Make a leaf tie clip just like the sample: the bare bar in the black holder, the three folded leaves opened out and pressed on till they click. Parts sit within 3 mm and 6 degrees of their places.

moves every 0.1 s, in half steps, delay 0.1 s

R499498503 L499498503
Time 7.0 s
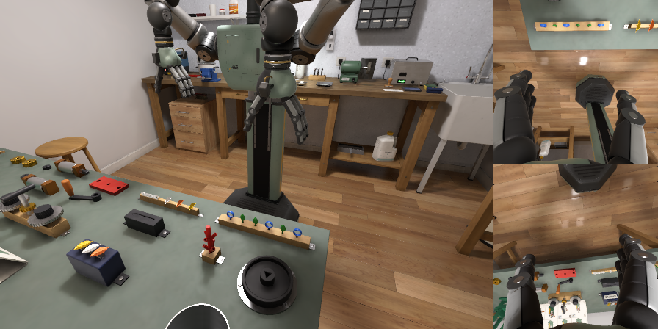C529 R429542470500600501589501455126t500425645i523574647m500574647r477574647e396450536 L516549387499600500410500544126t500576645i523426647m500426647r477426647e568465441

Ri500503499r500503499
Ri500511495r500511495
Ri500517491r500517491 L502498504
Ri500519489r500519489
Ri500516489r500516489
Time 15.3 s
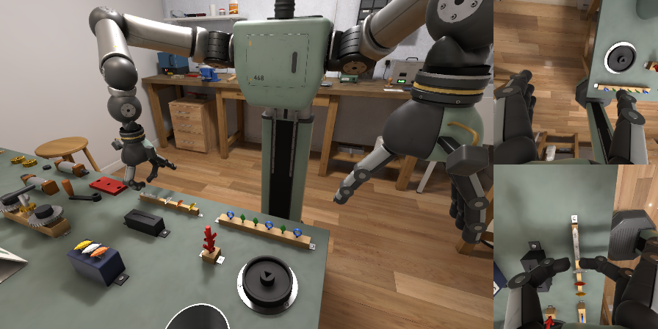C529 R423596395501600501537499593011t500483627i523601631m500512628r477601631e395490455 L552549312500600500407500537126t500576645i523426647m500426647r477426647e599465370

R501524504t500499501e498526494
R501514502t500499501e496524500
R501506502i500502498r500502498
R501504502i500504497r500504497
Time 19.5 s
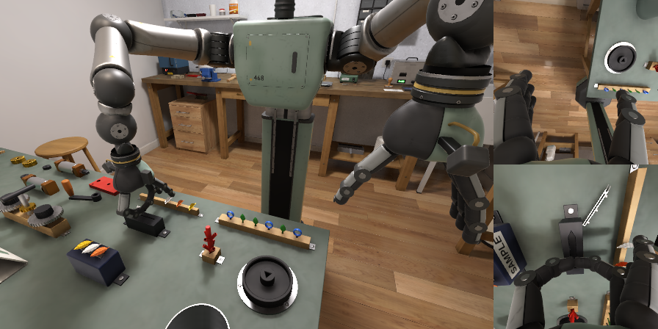C529 R430597368500600500536500593000t500490629i523590639m500505630r477589639e407494432 L552549312500600500407499537126t500576645i523426647m500426647r477426647e599464370

R496480527t500439515i500512491m500560516r500512491
R493478542t500446506i500510492m500555505
R490486566500502500500m500533497
R486496589t500484496r500502498
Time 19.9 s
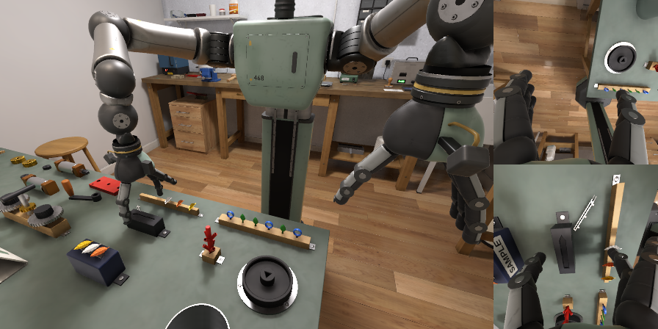C529 R429593375500600500537500593113t500435648i523602630m500566649r477601631e404492437 L552549312499600500407499537126t500576645i523426647m500426647r477426647e599464370

R483502599i500503497
R485506597
R489510580r500502498e473506558
R492512555r500503497e486504536
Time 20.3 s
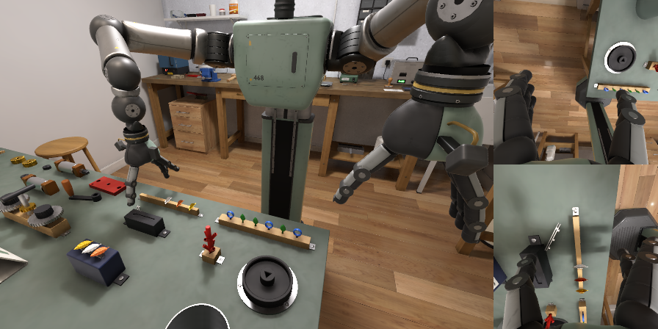C529 R425594395500600499537500593126t500426645i523600631m500574647r477600631e394493454 L552548312500600500407500537126t500576645i523426647m500426647r477426647e599464370

R495512532
R497510519
R499504509
hold
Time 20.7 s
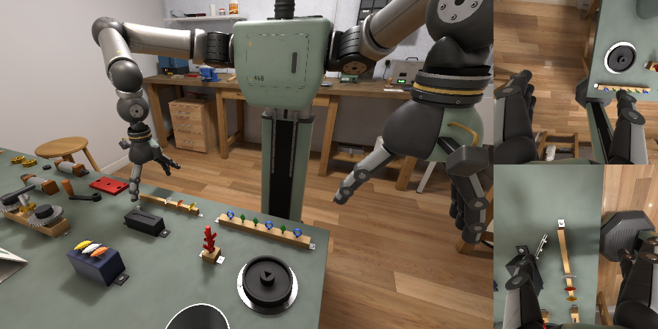C529 R424597401500600500537500593126t500424645i523601631m500574647r477600631e392494460 L552549312500600500407500537126t500576645i523426647m500426647r477426647e599465370

hold
R501498502
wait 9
R503512501
R503524501
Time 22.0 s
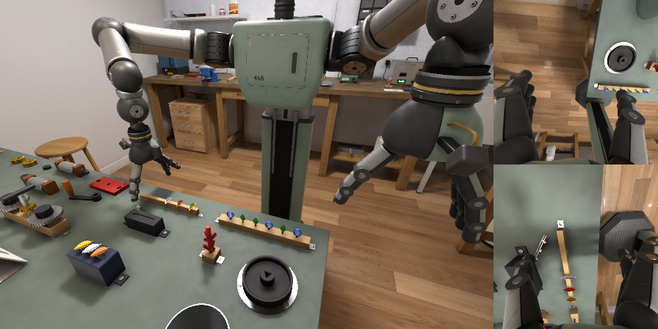C529 R424597401500600500537500593126t500424645i523601631m500574647r477600631e392494460 L552549312500600500407500537126t500576645i523426647m500426647r477426647e599465370

R501528502501498502500
R501524502
R501518502
R501510502
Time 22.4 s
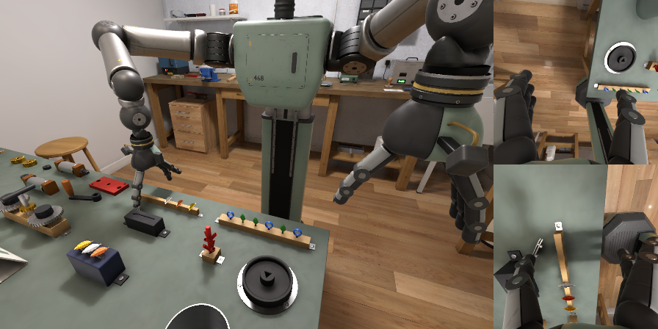C529 R424602401500600500537500593126t500424645i523601631m500574647r477600631e392497458 L552549312500600500407500537126t500576645i523426647m500426647r477426647e599465370

R501506502
R501506502
R501504502
hold
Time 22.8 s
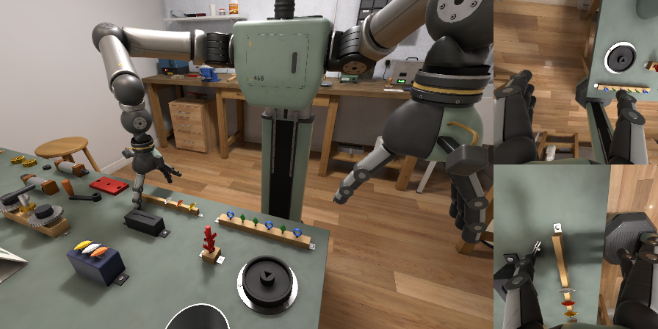C529 R424605401500600500537500593126t500424645i523601631m500574647r477600631e392498458 L552549312500600500407500537126t500576645i523426647m500426647r477426647e599465370

R501500504
R498500505
R495498509
R494498513
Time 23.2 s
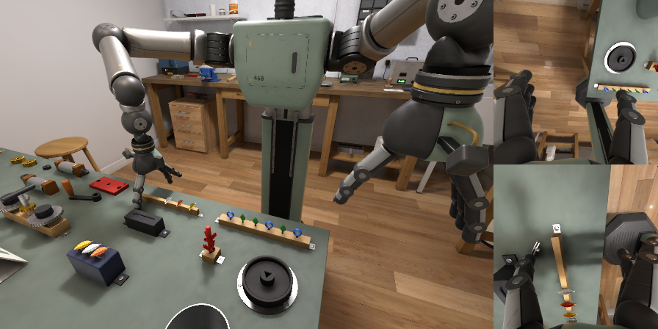C529 R424605402500600500536500593126t500424645i523601631m500574647r477600631e392498458 L552549312500600500407500537126t500576645i523426647m500426647r477426647e599465370

R491500516
R488500518
R485498517
R483498517
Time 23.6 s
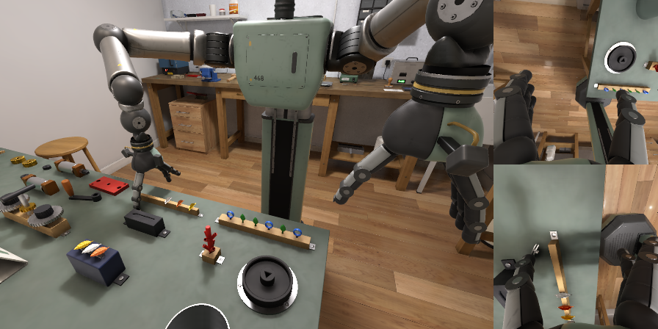C529 R422605404500600500536500593126t500424645i523601631m500574647r477600631e391499462 L552549312500600500407500537126t500576645i523426647m500426647r477426647e599465370

R484498515
R484498515
R484498515
R485498517t500501501
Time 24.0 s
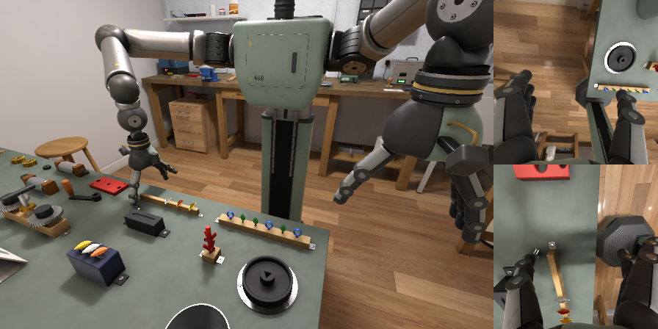C529 R418605407500600500536500593126t500424645i523601631m500574647r477600631e389499466 L552549312500600500407500537126t500576645i523426647m500426647r477426647e599465370

R486498514t500500501
R487498511
R492498507
R496498506t500501500
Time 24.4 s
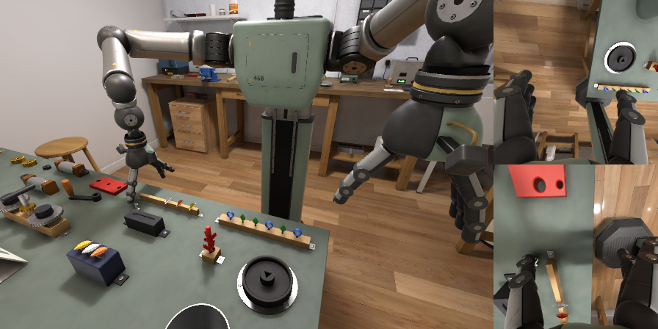C529 R415605410500600500536500593126t500424645i523601631m500574647r477600631e388500470 L552549312500600500407500537126t500576645i523426647m500426647r477426647e599465370

hold
hold
hold
R503492501e503492492
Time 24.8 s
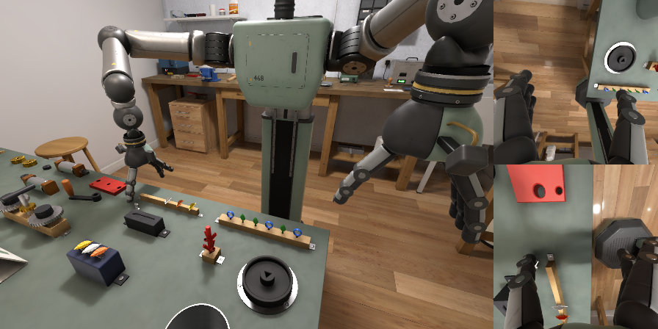C529 R414605411500600500537500593126t500425645i523601631m500574647r477600631e388500471 L552549312500600500407500537126t500576645i523426647m500426647r477426647e599465370

R504486499e500488496
R509482494e504490488
R515480488
R526484474
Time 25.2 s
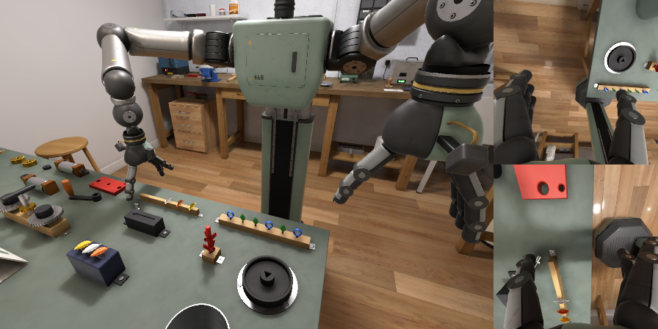C529 R415602410500600500536500593126t500425645i523601631m500574647r477600631e388498471 L552549312500600500407500537126t500576645i523426647m500426647r477426647e599464370

R534490465
R530496473
R519498482
R510498492
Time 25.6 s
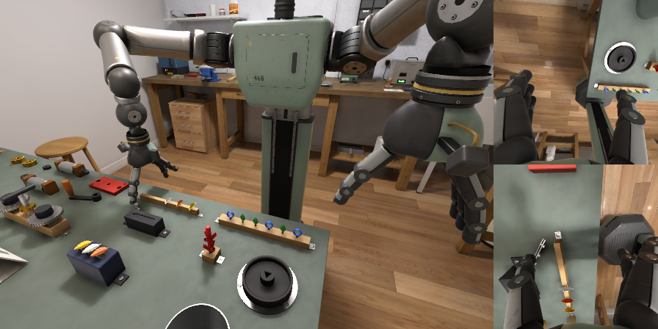C529 R421601403500600500536500593126t500425645i523601631m500574647r477600631e390496463 L552549312500600500407500537126t500576645i523426647m500426647r477426647e599465370

R505498496
R504498499
hold
hold
hold
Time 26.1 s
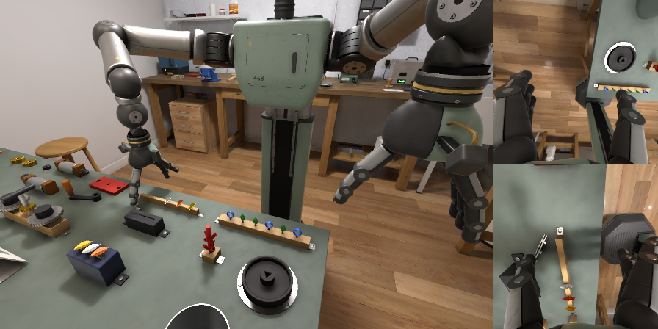C529 R422601402500600500537500593126t500425645i523601631m500574647r477600631e391496461 L552549312500600500407500537126t500576645i523426647m500426647r477426647e599465370

hold
R501508504
R503518503
R503520501
R500516500
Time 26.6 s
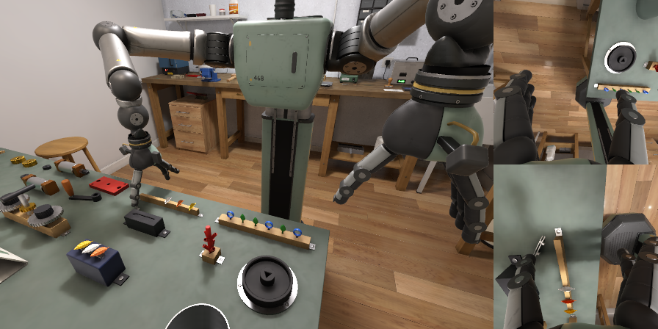C529 R422603402500600500537500593126t500425645i523601631m500574647r477600631e391497460 L552549312500600500407500537126t500576645i523426647m500426647r477426647e599465370

R501510502
R501506502
R498504501
R493502498
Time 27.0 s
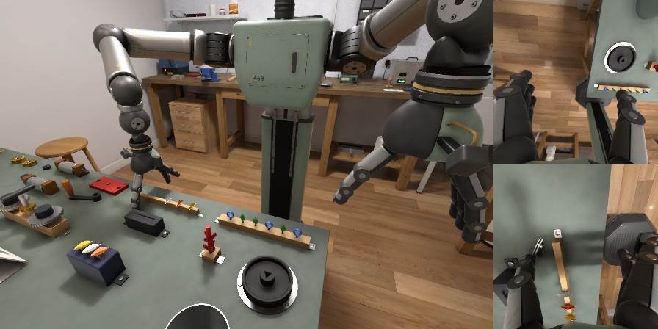C529 R422605402500600500536500593126t500424645i523601631m500574647r477601631e391499460 L552549312500600500407500537126t500576645i523426647m500426647r477426647e599465370

R492502497
R492502497t500501500
R493502498
R495502498
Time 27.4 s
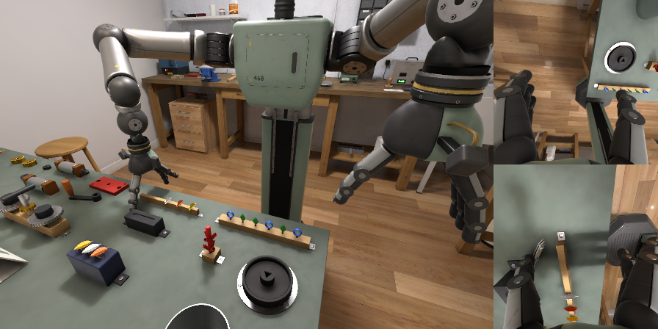C529 R421606401500600500537500593126t500423645i523601631m500574647r477601631e391499460 L552549312500600500407500537126t500576645i523426647m500426647r477426647e599465370

R495500498
R495498498t500502501
R498496501
R503494503t500501501
